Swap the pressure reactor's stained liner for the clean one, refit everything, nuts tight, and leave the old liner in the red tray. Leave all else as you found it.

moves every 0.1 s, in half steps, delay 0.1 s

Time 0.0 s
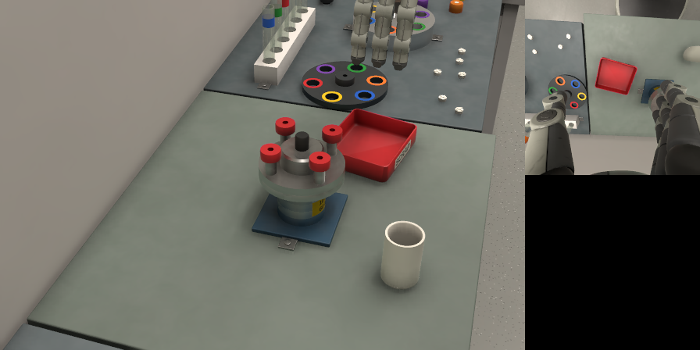C537 R548618496500600500468500405153t500408676i530590678m500590678r470590678e603526417

hold
Ri500503499r500503499
Ri500513494r500513494
Ri500520490r500520490
Ri500527483r500527483
Ri500521485r500521485
Ri500513490r500513490
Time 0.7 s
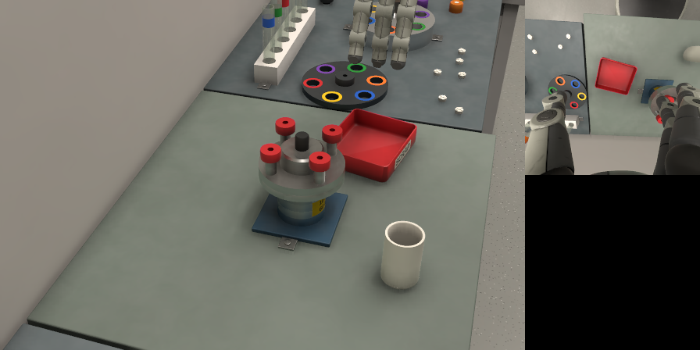C537 R548618496500600500468500405153t500407676i530615665m500590678r470615665e603526417

Ri500507494r500507494
hold
Rt500501500m500499500
R500492500500504500500t500509500m500491500
R499482498500512500500t500512500m500488500
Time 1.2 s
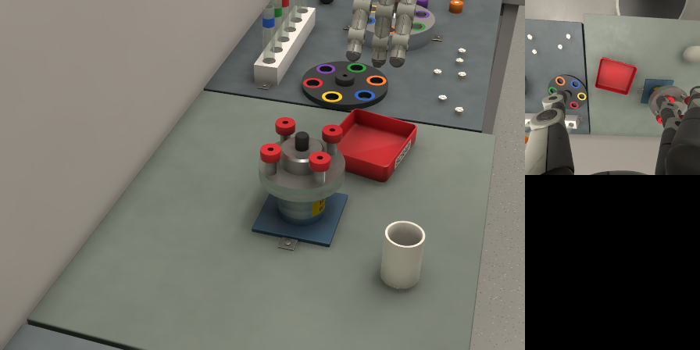C537 R548618496500600500467500406153t500410676i530625657m500587679r470625657e603526417

R497474497500516500500t500511499m500489499
R495472497500516500500t500509499m500490499
R491470496500518500500t500507500m500489500
R483468492500518500500t500507500m500488500
R475472486500518500500t500507500m500488500
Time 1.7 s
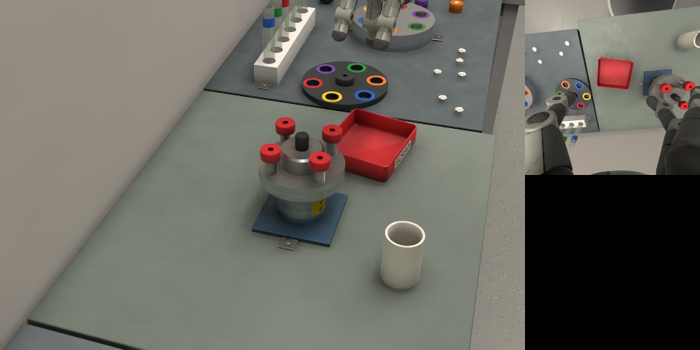C537 R546611495500600500453500412122t500424676i530625657m500569678r470625657e603525416

R472482483500518500500t500507500m500488500
R465490481500518500500t500508500m500488500
R458496479500518500500t500508499m500488500
R455500475500516500500t500509500m500488500
R455502475500516500500t500509500m500488500
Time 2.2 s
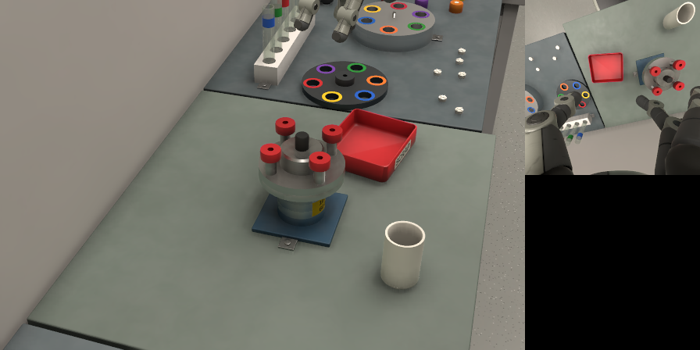C537 R536607490500600500438500421093t500435676i530625657m500551678r470625657e601525415

R455506475500518500500t500510500m500488500
R456512477500518500500t500510500m500488500
R456516477500516500500t500510500m500490500
R458516477498518501500t500511500m500495500
R458518477499518502500t500511500m500497500
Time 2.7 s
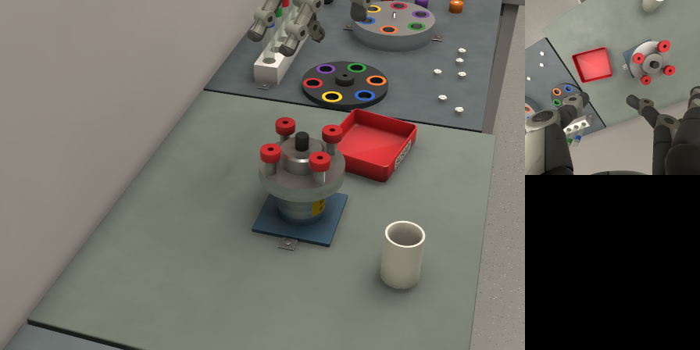C537 R524610483501600500426500433062t500448676i530625657m500534678r470625657e596527416

R458518477501518502500t500512500
R460518476500518500500t500512500
R460520478500516500500t500503499i500499501m500494499r500499501
R461520480501516502500t500511497i500494505m500480494r500494505
R463520481501518502500t500503499i500500501m500498499r500500501
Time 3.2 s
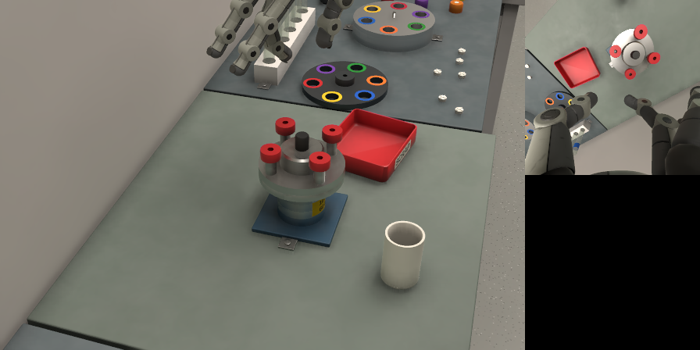C537 R512615477500600500415500447044t500462676i530624657m500529677r470624657e590529417

R468520482500518500500t500511498i500497503m500492497r500497503
R473520485500518500500t500500501i500503497m500511503r500503497
R478520488501518502500i500502498r500502498
R483518490501518502500
R488516493500516500500i500503497r500503497
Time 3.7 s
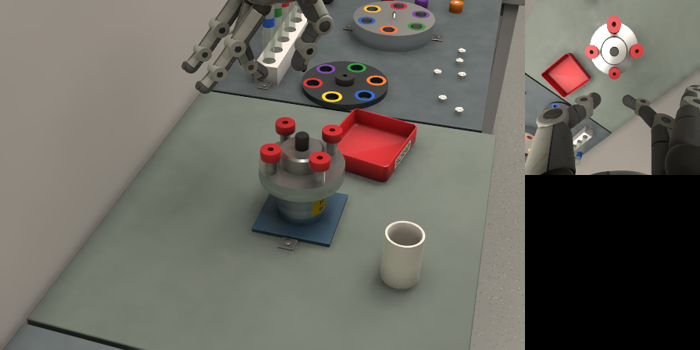C537 R504621472500600500407500463039t500467675i530621660m500529678r470621660e585531418

R493514496500514500500i500503497r500503497
R496512499500514500500
R498510499500514500500i500503497r500503497
R499508498500510500500i500503497r500503497
Ri500503497r500503497
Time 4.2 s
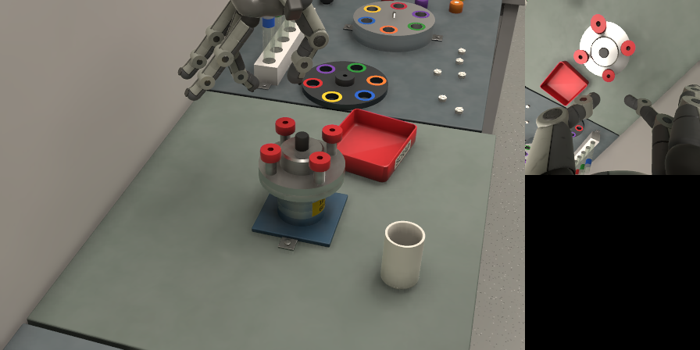C537 R502624472500600500403500477041t500466675i530619662m500531678r470619662e582532418

R500500500i500503497r500503497
Ri500507494r500507494
hold
Ri500507493r500507493
Ri500503497r500503497
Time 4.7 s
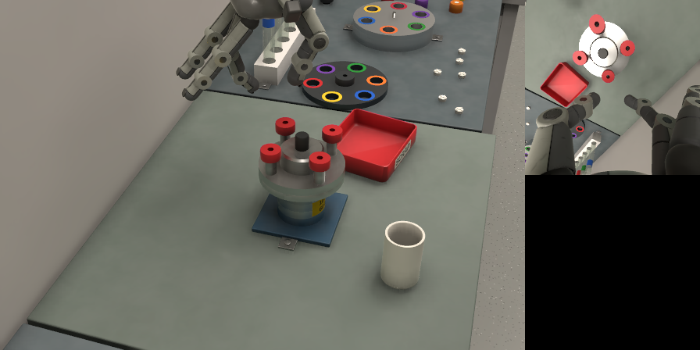C537 R502625471500600500403500478042t500466675i530623658m500531678r470623659e582532418

R503496497i500502498r500502498
R506490492501498502500i500503498r500503498
R510504485i500504496r500504496
R516532475500498500500i500502498r500502498
R514552475
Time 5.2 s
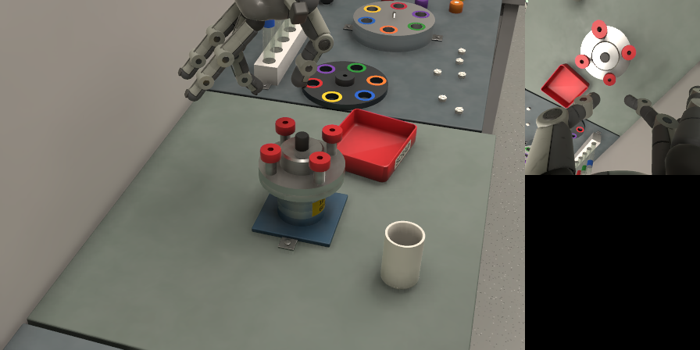C537 R504625469499600500403500477042t500466675i530624657m500531678r470624657e584531417

R512556484500498500500
R508548491
R503534497
R500520500
R500510500
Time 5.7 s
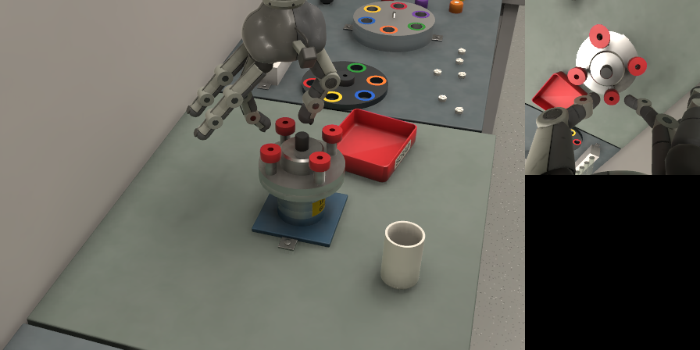C537 R506638466500600500403500475042t500466675i530625657m500531678r470625657e584531416

hold
hold
R496500501
R474500510
R450500514
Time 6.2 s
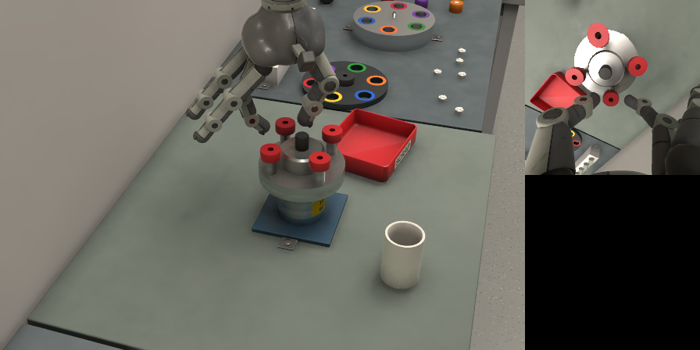C537 R505639466500600500403500476042t500466675i530625657m500531678r470625657e583531417

R438500516
R438502508t500506499
R464504475t500509499
R498500451t500508499
R521496448t500504500
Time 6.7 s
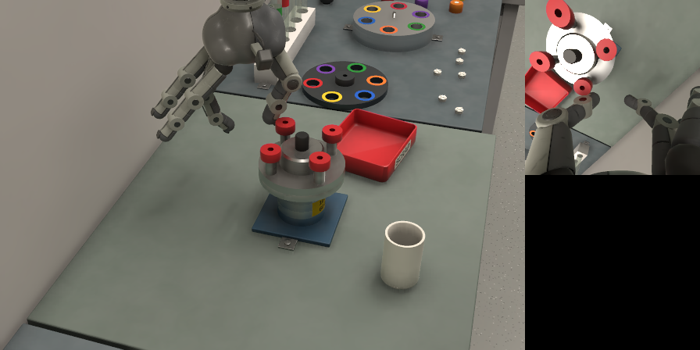C537 R493639467500600501403500475039t500469675i530625657m500531678r470625657e574537420

R532498460t500497501
R547500474t500494502
R557500490t500491502
R538502522t500488503
R504504549t500489502
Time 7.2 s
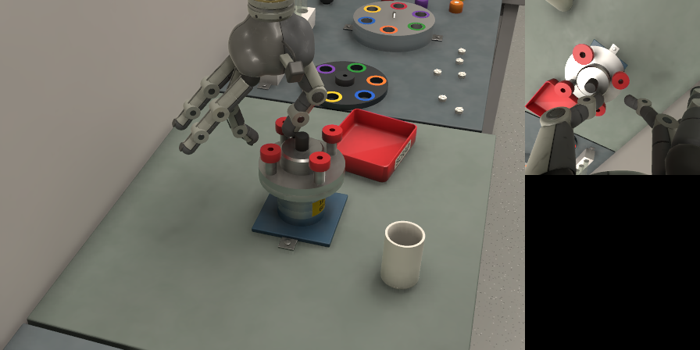C537 R504638460499600501403499475039t500469675i530625657m500531678r470625657e583531415

R480504547t500495501
R467506539500498500500
R453506524t500506500
R446504507t500509499
R466502475t500511499
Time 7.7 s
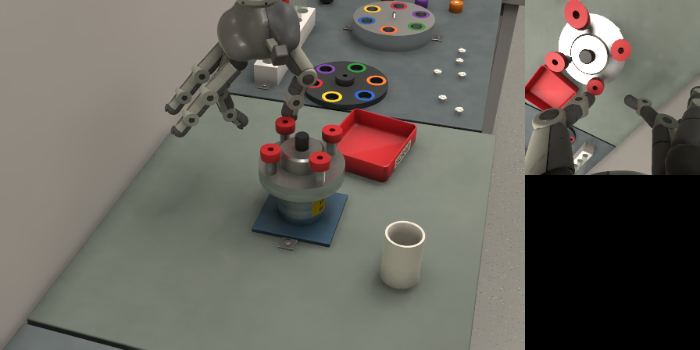C537 R496638470500600500403500475050t500458677i530625657m500531678r470625657e577535420

R496500451t500511498
R520496446t500507499
R532496453
R547500474t500494502
R554502491t500492502
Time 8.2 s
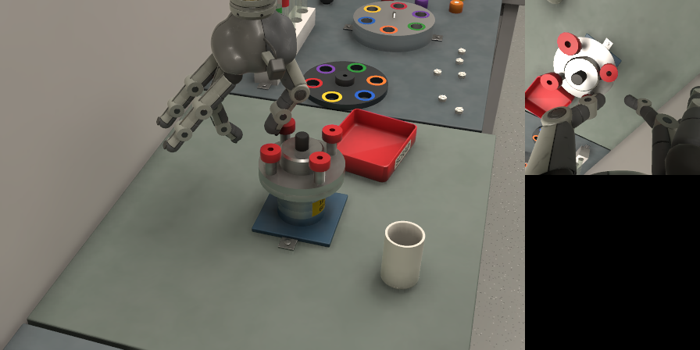C537 R497638459499600501403500474032t500476674i530625657m500531678r470625657e578534416

R535502521t500488503
R506502548t500488502
R481504551t500491501
R467508545t500498500
R453508526t500504500
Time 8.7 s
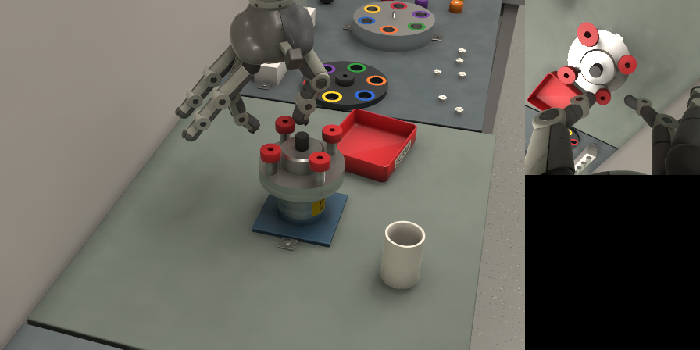C537 R502638466500600500403500476050t500457677i530625657m500531678r470625657e580533417

R446502507t500508500
R466500476t500510499
R496500451t500510499
R519496444t500507499
R533496447
